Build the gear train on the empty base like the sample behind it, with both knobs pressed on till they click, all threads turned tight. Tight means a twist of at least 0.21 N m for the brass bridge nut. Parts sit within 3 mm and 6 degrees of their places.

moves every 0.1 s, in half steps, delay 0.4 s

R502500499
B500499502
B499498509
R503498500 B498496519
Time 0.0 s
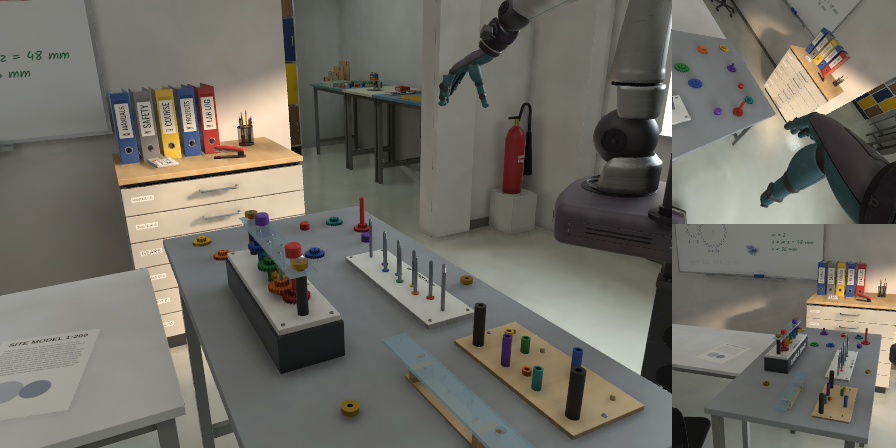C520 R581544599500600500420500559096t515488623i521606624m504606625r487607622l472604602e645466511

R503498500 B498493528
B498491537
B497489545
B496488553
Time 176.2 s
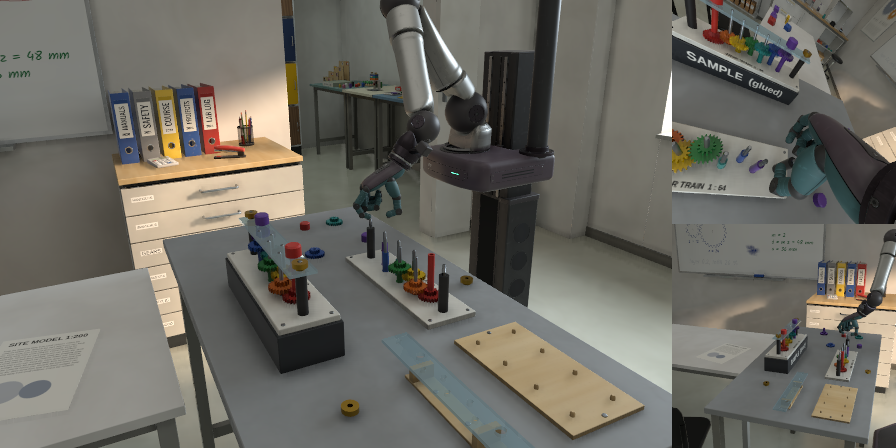C520 R520603547500599490400499494020t517522607i517572608m507544574r490540566l479539560e541481610

R472510591500546500500
R471512593500546500500
R471512593501546502500
R471512590501546502500e485506523
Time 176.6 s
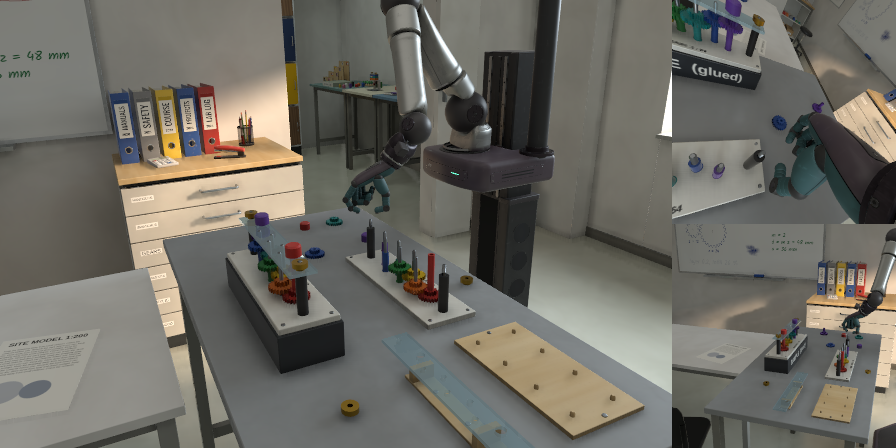C520 R514605563498599490403500523020t517522607i517572608m507544574r490540566l479539560e542480613

R471512590501546502500
R471512590500546500500
R471514593500546500500
R472514591500546500500
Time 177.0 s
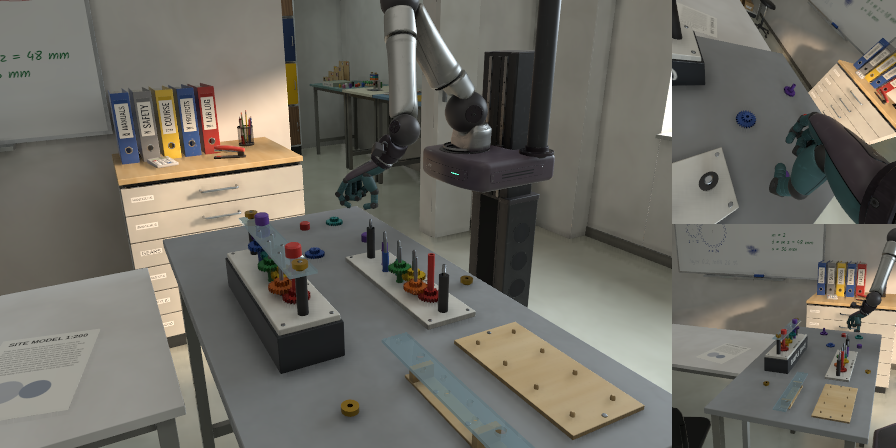C520 R509607579495599491413500550020t517522607i517572608m507544574r490540566l479539560e541481617

R472514591500548500500
R471512590500548500500
R471514590500546500500
R471520590503544500500
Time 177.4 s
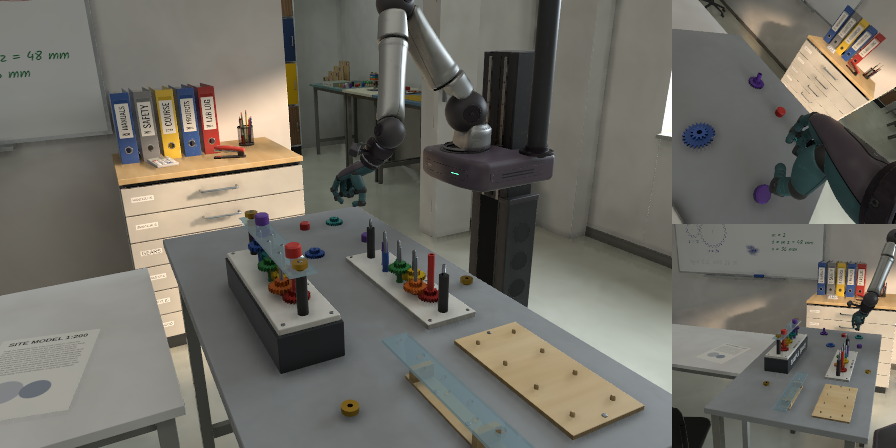C520 R503610595492599493431500573020t517522607i517572608m507544574r490540566l479539560e538482622

R473528586503544500500
R478538568500534500500
R486542546500524500500
R494530524500512500500
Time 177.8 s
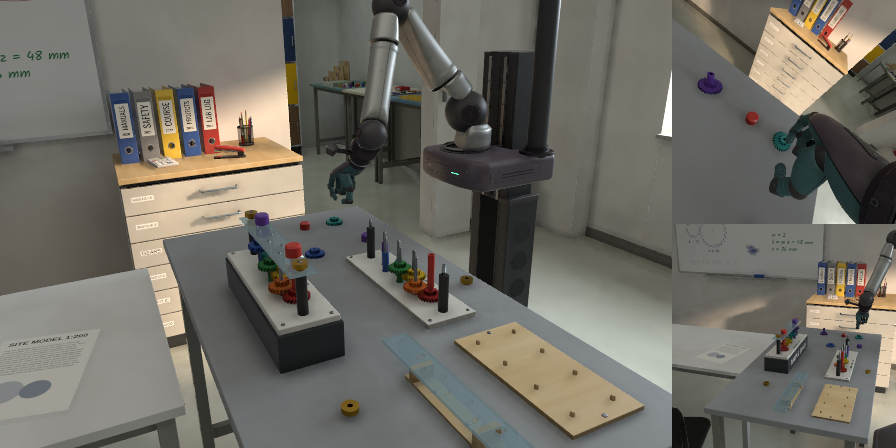C520 R497613611491599495455500590020t517522607i517572608m507544574r490540566l479539560e535484627

R499514511
hold
hold
hold
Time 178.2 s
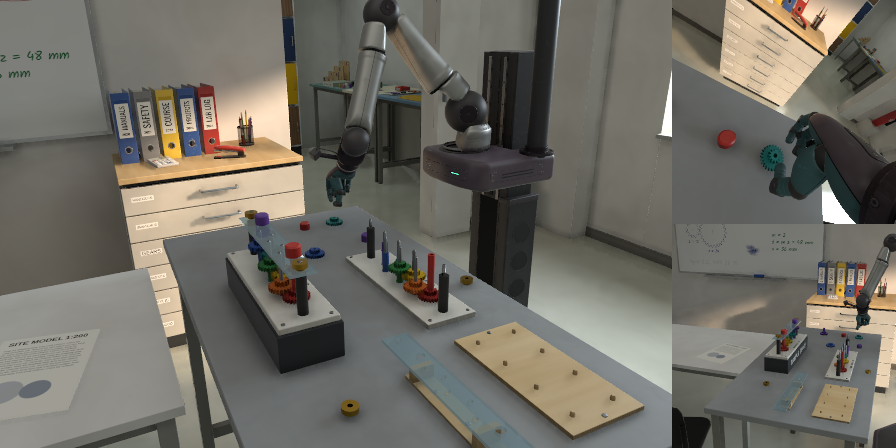C520 R493619623490600498474500597020t517522607i517572608m507544574r490540566l479539560e529490629

hold
hold
R502500499
hold
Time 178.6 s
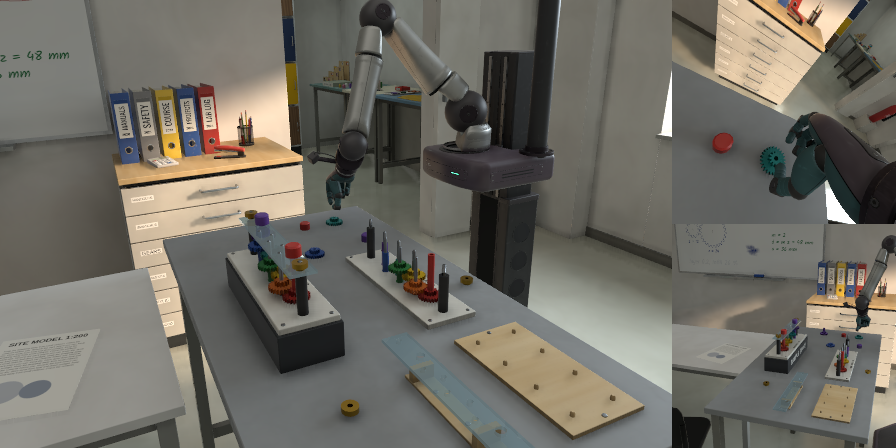C520 R493620623490600498475500597020t517522607i517572608m507544574r490540566l479539560e529490629

R502500499
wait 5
R503508503500490500500
R504516507498482501500
R506528510498476501500e486516509
R506536510498476501500
R504546507
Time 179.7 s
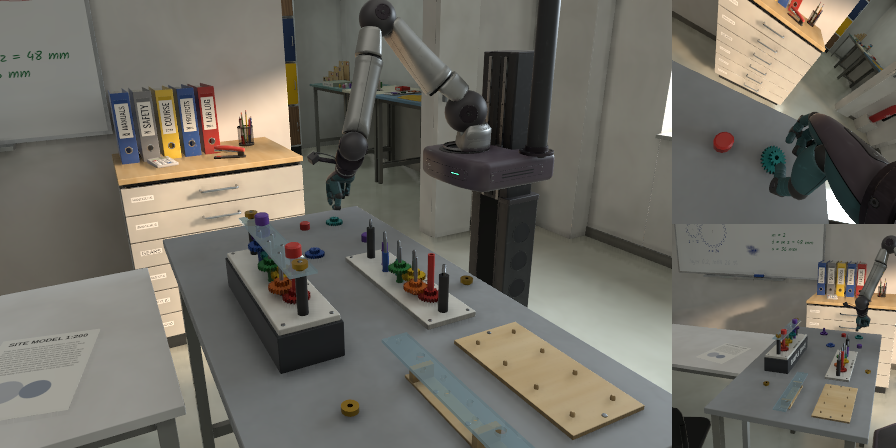C520 R493621623490600498474500597020t517522607i517572608m507544574r490540566l479539560e528490629

R503550503500492500500t501505500i501494500
R501538502
R501520502t500504500
Rt500502500i501494500
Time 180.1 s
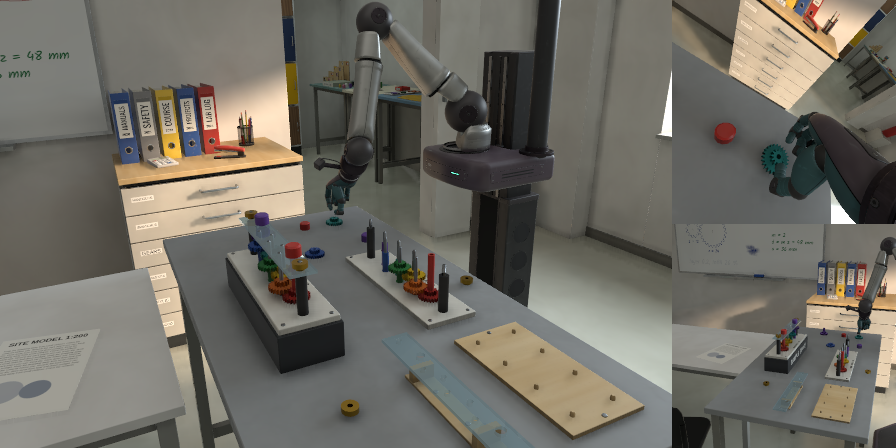C520 R494627625490599496461500592020t517522607i517572608m507544574r490540566l479539560e525494630

Rt499498499i500499499
Rt499500499i500497498m500500499r500500499l500500499
Rt500503499i500496498m500500497r500500497l501500497
Rt500504499
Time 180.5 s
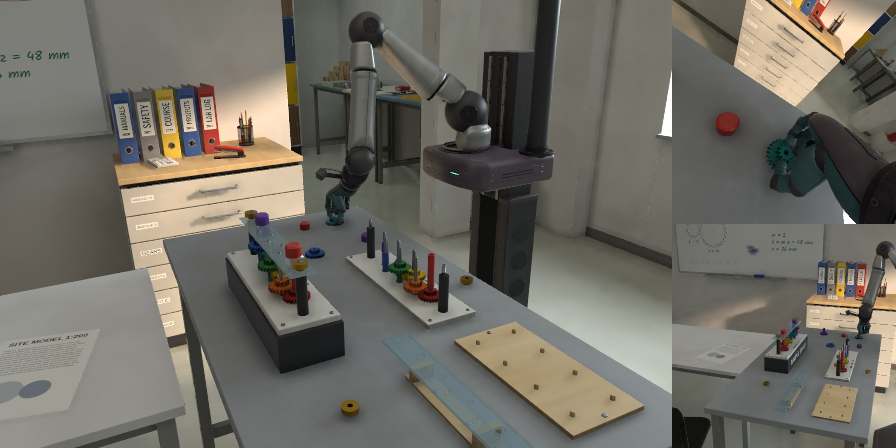C520 R494632625490599496460500592013t517527607i518566608m507544574r490540566l479539560e521498629

R503496500t501505499i501495499m500500497r500500497l501501497
R503476500i501494499m500500497r500500497l501500497
R503450495i501494498m500500497
R509430479m500500497r500500497l500500498
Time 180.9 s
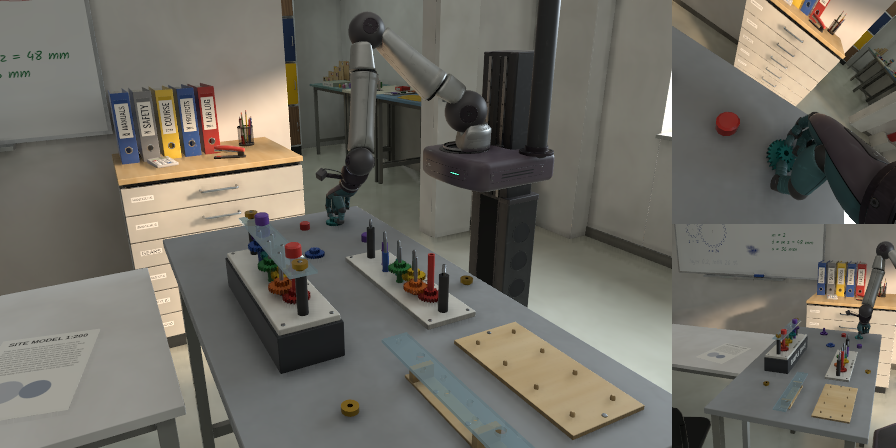C520 R494632625490599496460500592012t517527606i518565607m507544571r490540563l479539557e521498629

R518426456
R529434426i501493497m500500497r500501497l500500498
R538444403
R544454390500502500500m500500497l500501498e519482458
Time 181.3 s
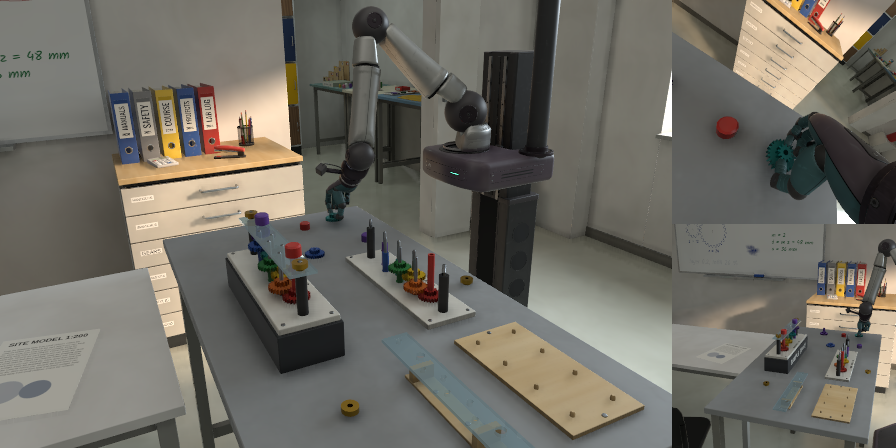C520 R494625623490599496460500592012t518528606i518565608m507544568r490540560l479539555e527492629

R546458386
R544460385m500501498r499501499
R544462385
R546462386t499503498r499501499l500501499
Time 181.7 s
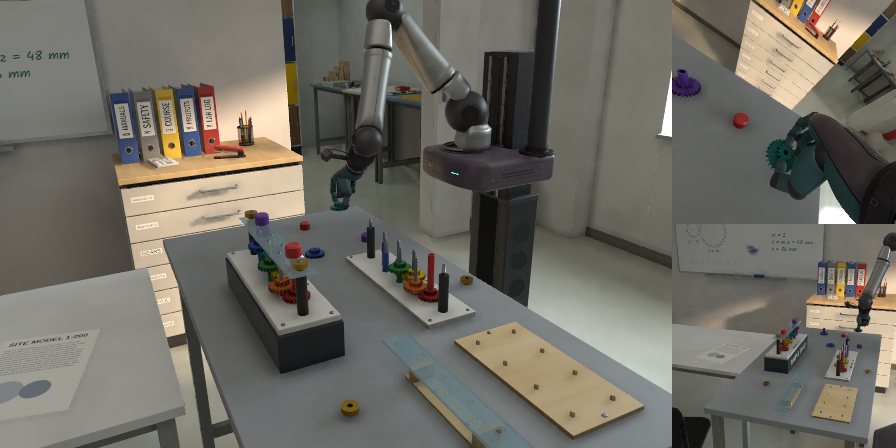C520 R500614608490599496460500592012t518528606i517565608m507544565r491541558l479539553e534485623

R546464386500502500500
R546466383
R546468383r500502499
R546470383
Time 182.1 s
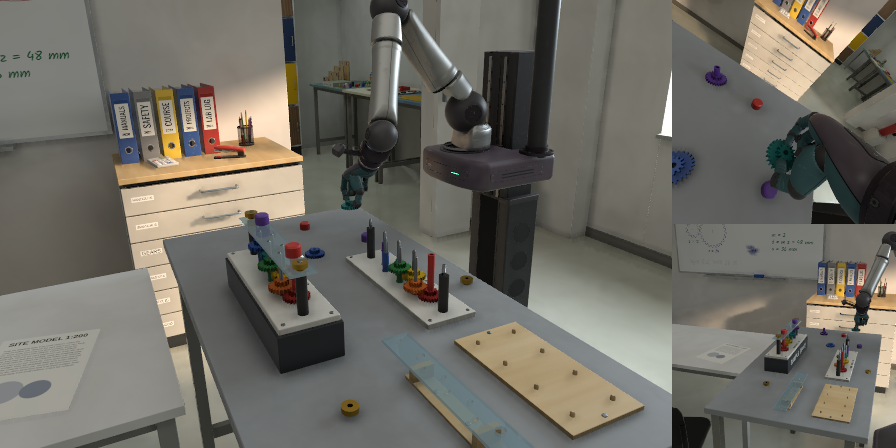C520 R508607587490599496461499592012t518528606i517565608m507545563r490541557l478541552e535485614

R546474383
R546480383499502498500
R544484382
R544490382
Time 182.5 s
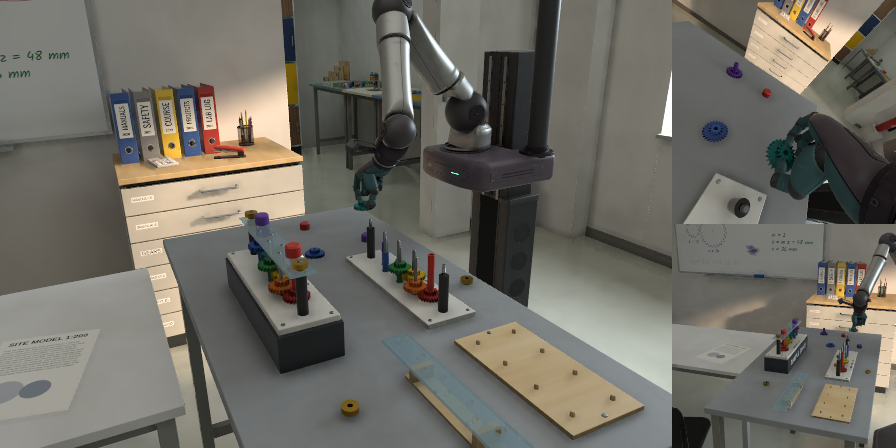C520 R516601565490599497462499593012t518528606i517565608m507545563r490543556l478541551e536487603

R546496383
R542510394498500501500
R536522410498502501500
R524534441
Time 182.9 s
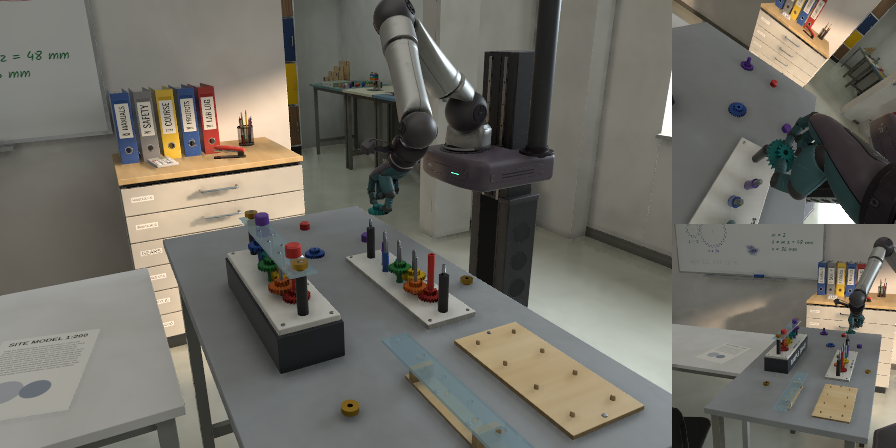C520 R524598544490599497463499593012t518528606i517565608m507545563r490543556l478541551e536493589

R513538468
R505528491
hold
hold
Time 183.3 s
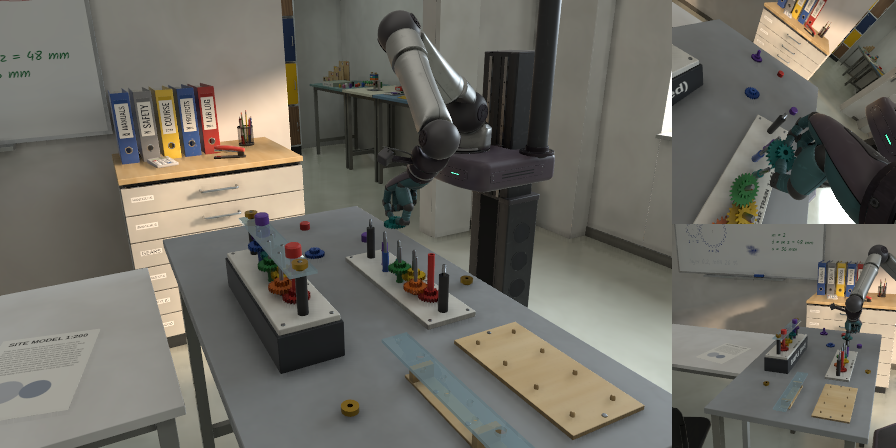C520 R531602526490599497464499593012t518528606i517565608m507545563r490543556l478541551e537502575

hold
hold
hold
R501498504
